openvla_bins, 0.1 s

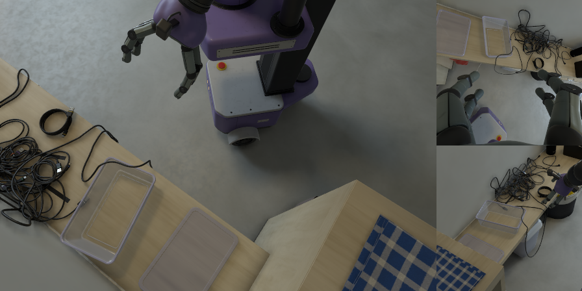R -121 -149 529, -51 56 65, -82 -56 -16, 100, tips 18 -59 147, 18 57 147, -18 57 147, -18 -57 147. Camera 787, 1 -35 -94

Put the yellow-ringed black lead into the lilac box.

112 131 134 125 130 127 173 128 130 128 128 125 128 128 125 128 128 131 128
